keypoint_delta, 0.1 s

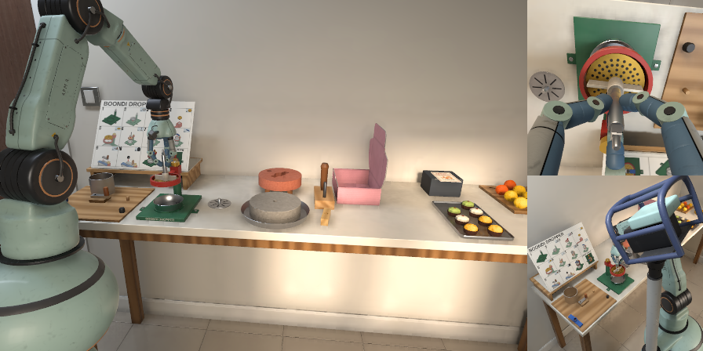R -339 342 1135, 0 100 0, -85 0 53, 7, tips 0 -12 146, 11 7 146, -9 5 145. Base. Camera 525, 0 33 95, 100 0 0

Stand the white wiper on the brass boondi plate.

R500501500504500499496500501t499520488i476482480m523490484 B500500500
